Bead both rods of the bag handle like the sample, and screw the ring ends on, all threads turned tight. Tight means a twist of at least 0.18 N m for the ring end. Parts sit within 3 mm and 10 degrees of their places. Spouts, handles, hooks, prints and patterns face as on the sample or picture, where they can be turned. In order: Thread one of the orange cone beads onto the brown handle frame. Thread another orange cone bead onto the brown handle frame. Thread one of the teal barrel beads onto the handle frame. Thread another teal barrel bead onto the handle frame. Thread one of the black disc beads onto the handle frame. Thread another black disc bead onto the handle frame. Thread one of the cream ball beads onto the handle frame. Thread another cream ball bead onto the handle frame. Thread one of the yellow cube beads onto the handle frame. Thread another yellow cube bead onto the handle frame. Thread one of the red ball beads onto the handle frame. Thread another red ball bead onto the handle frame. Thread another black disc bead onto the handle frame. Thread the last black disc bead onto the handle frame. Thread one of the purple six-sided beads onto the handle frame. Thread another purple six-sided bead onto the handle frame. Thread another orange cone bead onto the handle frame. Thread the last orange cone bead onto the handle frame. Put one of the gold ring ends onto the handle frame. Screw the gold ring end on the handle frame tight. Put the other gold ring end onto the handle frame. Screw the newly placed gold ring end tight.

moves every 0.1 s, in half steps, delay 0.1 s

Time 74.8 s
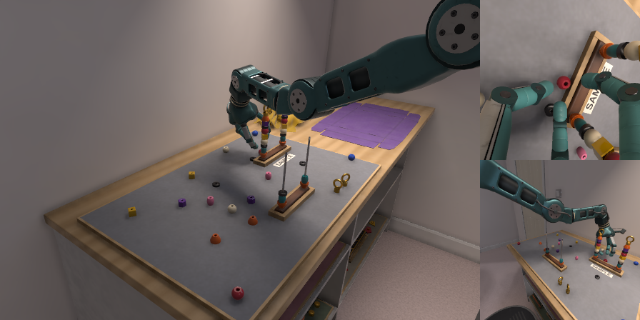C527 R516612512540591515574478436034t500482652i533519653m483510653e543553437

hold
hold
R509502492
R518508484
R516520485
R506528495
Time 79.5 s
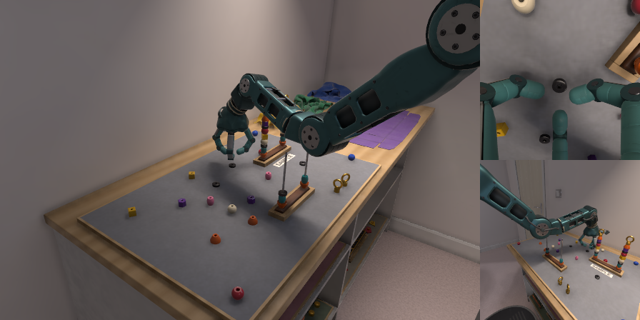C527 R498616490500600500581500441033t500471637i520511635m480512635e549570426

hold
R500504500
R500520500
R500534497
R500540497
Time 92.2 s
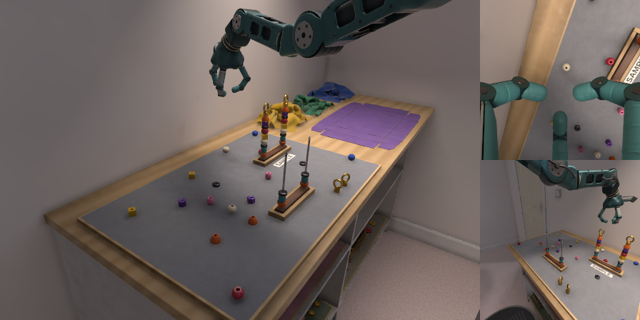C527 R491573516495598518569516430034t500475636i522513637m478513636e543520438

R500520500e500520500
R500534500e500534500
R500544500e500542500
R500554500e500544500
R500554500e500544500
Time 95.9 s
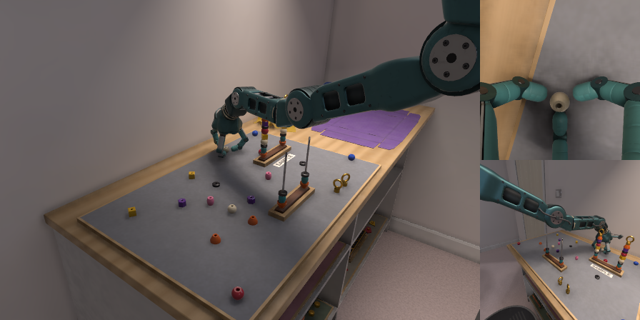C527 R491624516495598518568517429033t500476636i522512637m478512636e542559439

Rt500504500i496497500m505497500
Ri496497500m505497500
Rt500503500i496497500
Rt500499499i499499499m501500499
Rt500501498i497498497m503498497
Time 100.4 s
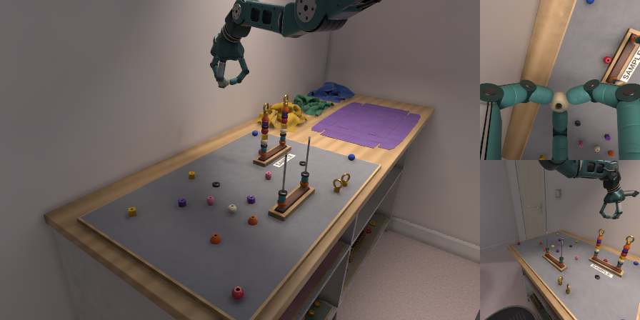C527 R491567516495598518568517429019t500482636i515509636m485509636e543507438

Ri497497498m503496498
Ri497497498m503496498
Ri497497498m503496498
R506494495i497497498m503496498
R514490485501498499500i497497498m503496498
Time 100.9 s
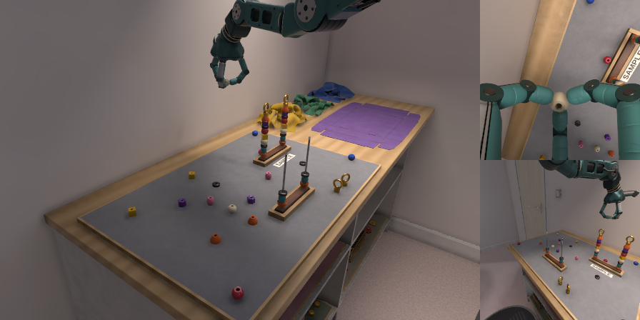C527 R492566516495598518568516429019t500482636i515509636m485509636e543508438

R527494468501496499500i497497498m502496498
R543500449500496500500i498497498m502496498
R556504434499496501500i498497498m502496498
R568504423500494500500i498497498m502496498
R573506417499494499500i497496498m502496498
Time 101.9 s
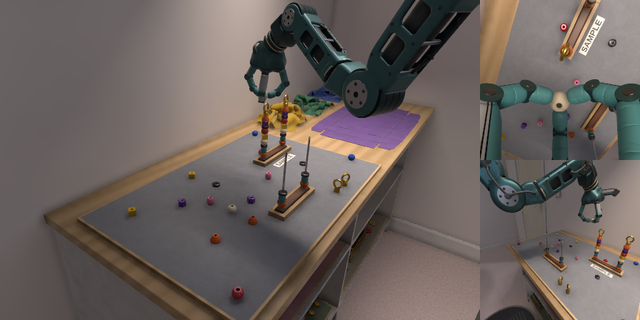C527 R523568480493598519575517436019t500482636i515509636m485509636e568544406

R576512414499494499500i498496498m502496498
R575512415499494499500t500503499i498496498m502496498
R573512417499494499500i498496498m502496498
R570514419499494499500i498496498m502496498
R561518430499494499500i498496498m502496498
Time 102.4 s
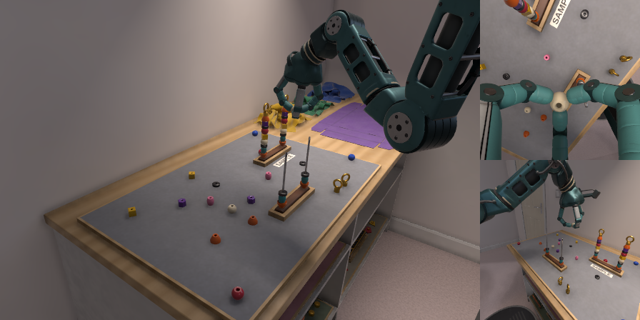C527 R542571458493598518579517440019t500482636i515509636m485509636e581551384

R538522456i498496498m502496498
R518522481i498496498m502496498
R504514496i498496498m502496498
Ri498496498m502496498
R499500501i498496498m502496498
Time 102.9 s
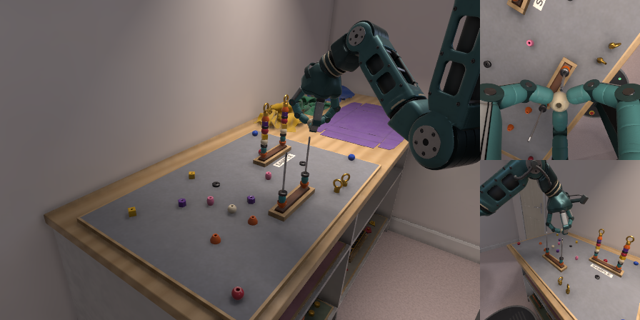C527 R547575452493598518580516442019t500482636i515509636m485509636e585551375

Ri498496498m502496498
R500502500i498496498m502496498
R500514500i498496498m502496498
R500524500500498500500i498496497m502496498
R500526500i498496497m502496498
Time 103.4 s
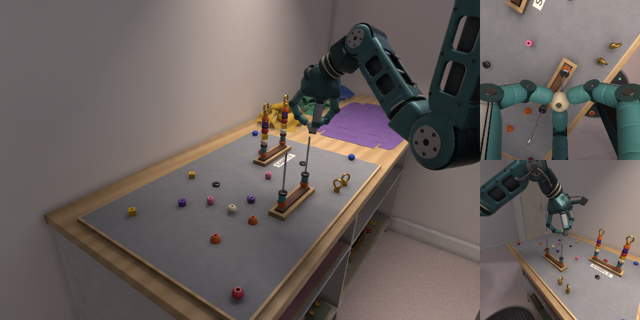C527 R547577451493598517580516442019t500482636i515509636m485509636e585551375

R500522500i498496498m502496498
R501518499i498496498m502496498
R501516499i498496498m502496498
R500516500i498496498m502496498
R499522501i498496498m502496498
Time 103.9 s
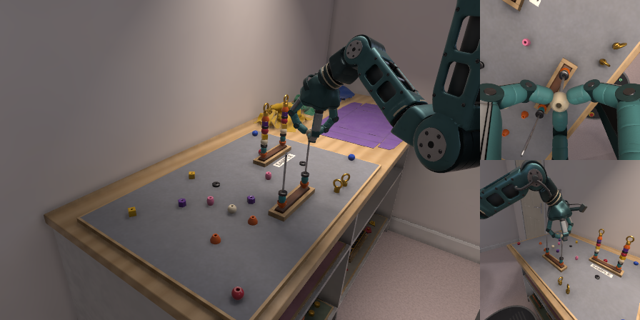C527 R547582451493598517580516442019t500482636i515509636m485509636e586551373

R500536500i498496498m502496498
R500550500i498496498m502496498
R500570500i498496498m502496498
R500578500i498496498m502496498
R501570501i498496498m502496498
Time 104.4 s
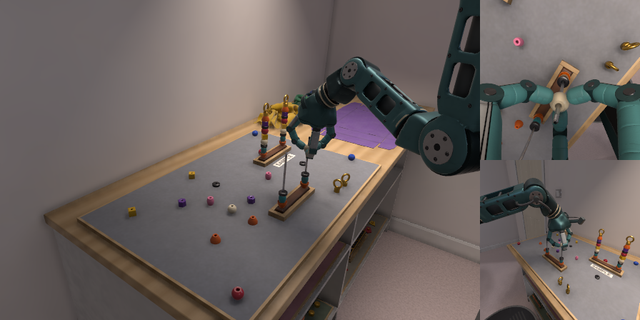C527 R547597451493598517580516442019t500482636i515509636m485509636e587551369

R501550501i498496498m502496498
R501526501i498496498m502496498
Ri498496498m503496498
R500500500t500503498i498496498m503496498
Ri498496498m503496498
Rt500502499i499498499m502497499
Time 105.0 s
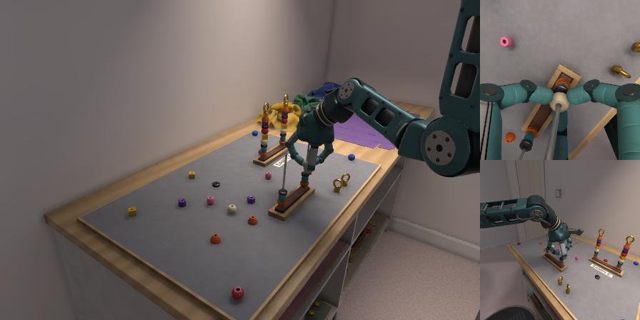C527 R547604452493598518580516442019t500482636i515509636m485509636e587551369

R500498500t500501500i500499500m500499500
R500492500t500499500i501500500m499500500
R500478500t500498500i501501500m499501500
R500456500499496499500t500498500i502501500m498501500
R499426501498490494500t500497500i503501500
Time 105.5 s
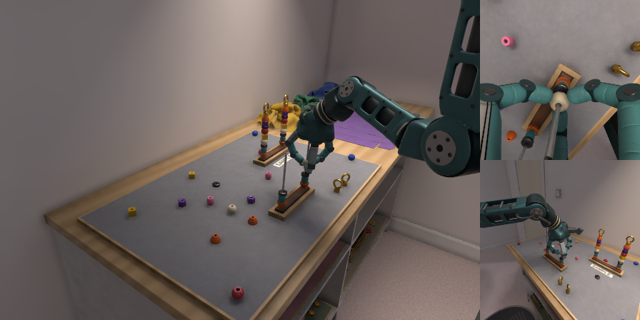C527 R547601451493598517580516443022t500481637i516509636m483510637e587551369

R497408503496486490500t500494500i505503500m495503500
R489408502496484490500
R472426501495486491500
R447460504495486491500i502501500
R426496504495486491500
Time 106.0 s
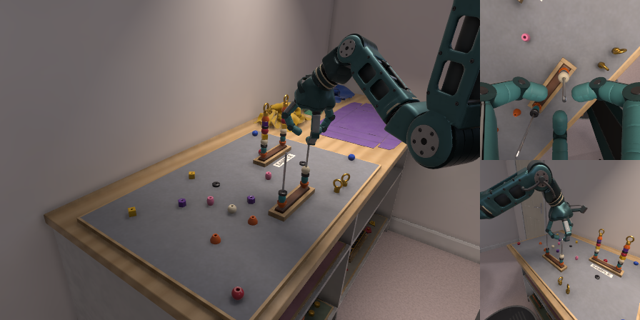C527 R543580452498599514588509452033t500475636i521512636m478512637e583551381

R413528502496484490500
R407546497496484490500
R409556487496482490500
R414560475495482491500
R422562460495482491500
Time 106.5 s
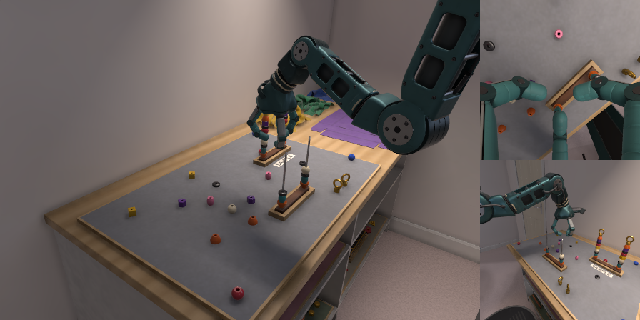C527 R523588451506599511593499464034t500474637i522513636m478513637e575550388

R431560446498482491500
R439558434498482491500
R445558429495482491500
R450556429495484491500
R457554439496486493500
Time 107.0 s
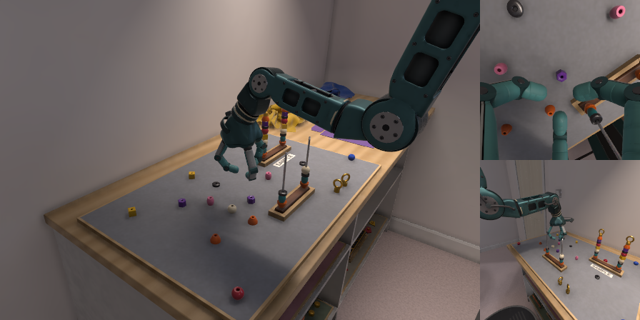C527 R504605435514599508597487481034t500474637i522513636m478513637e566548388

R473546460498488494500
R488532484
R497516497
hold
hold
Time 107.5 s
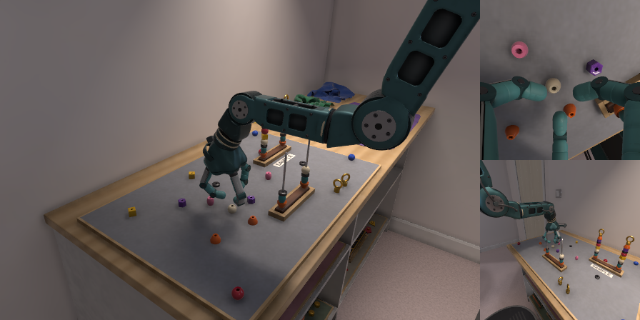C527 R499614428518598508598483488034t500474637i522513636m478513637e564548388

hold
R499516499499498499500
R499532499
R501540499500500500500
R500538500
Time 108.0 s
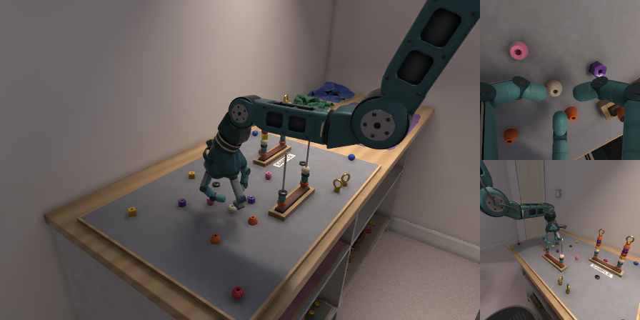C527 R500618428518598508598483489034t500474637i522513636m478513637e563547389

R500528500
R500518500
R500508500
hold
hold
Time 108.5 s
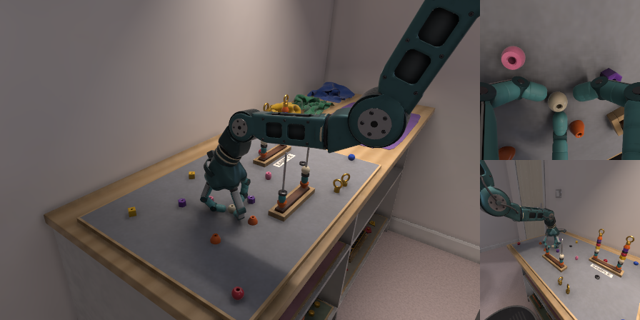C527 R500624428518598508598483488034t500474636i522513636m478513637e562547389

Rt500506500i496498500m504497500
hold
Ri496498500m504497500
Rt500503500i496498500m505497500
Rt500503500i496498500
Rt500503500i496498500m505497500
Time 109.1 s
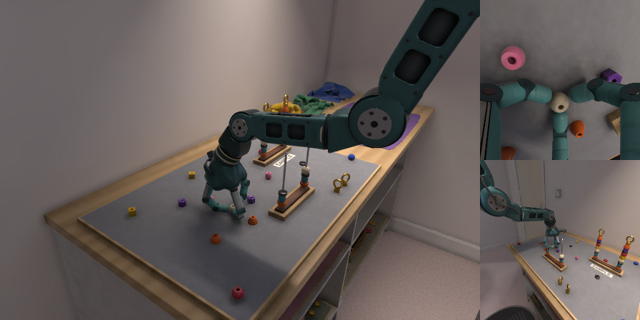C527 R500624428518598508598483488024t500480636i518510636m483510637e562547389

Rt500499500i496498500m501500500
Rt500500499i498499499m503498498
Rt500502498i496498497m505497496
Ri497498497m504497496
R500490500t500502499i498499498m503498498
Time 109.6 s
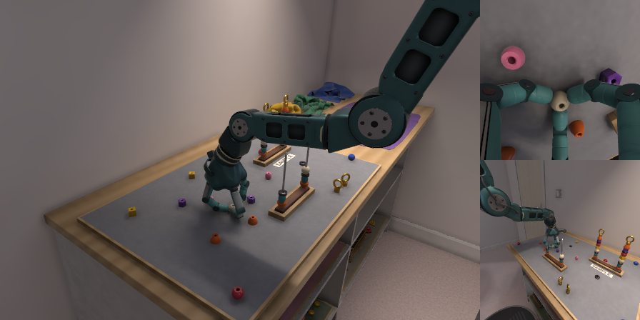C527 R500624428518598508598483488019t500482636i515509636m485509636e562547389

R500470500t500501499
R501442499
R503414500
R516398500
R537396499t500502499i497498498m503498498
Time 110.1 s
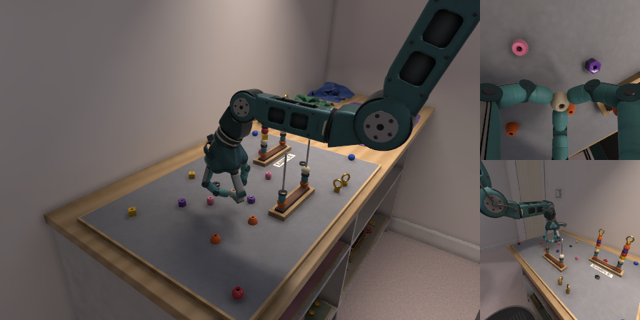C527 R501607428517598508598484489019t500481636i516509636m485509636e565548387

R555404499m504497498
R568410498i497498498
R577414499i497498498
R581416498
R579424499
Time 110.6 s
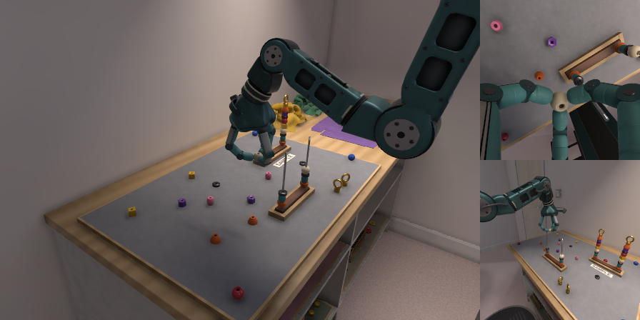C527 R518583427517598508598484488019t500482636i516509636m485508637e574550384

R574434499i497498498
R557458501i497498498
R533488501
R511506501
R503506500
